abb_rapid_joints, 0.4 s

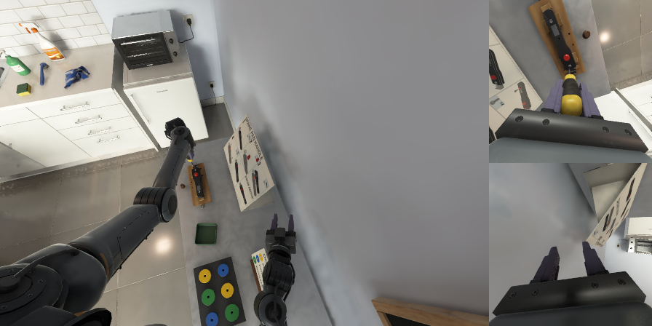R joints -15 6 -44 109 35 -27 -27, 437 -14 299, 87 19 -45, -34 89 -29, 46. L joints 34 12 24 47 35 -81 -49, 534 521 198, 0 2 -100, -21 98 2, 30. Torso joints 747. Base. Camera 218 31 1013, 44 24 -87, 48 -88 0
T_ROB_R: MoveAbsJ [-15.1,6.2,-43.7,109.1,35.1,-27.0,-26.9], vmax, fine, tool0;
T_ROB_R: g_MoveTo 45.6;
T_ROB_L: MoveAbsJ [34.0,12.1,24.2,47.4,34.7,-81.2,-49.1], vmax, fine, tool0;
T_ROB_L: g_MoveTo 29.9;
Set_torso [746.7];
Set_base [0.0,0.0,0.0];

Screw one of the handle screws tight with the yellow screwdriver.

T_ROB_L: MoveAbsJ [42.8,11.1,30.8,36.1,53.1,-72.2,-16.2], vmax, fine, tool0;
T_ROB_L: g_MoveTo 0.2;
Set_base [0.0,-0.3,0.0];
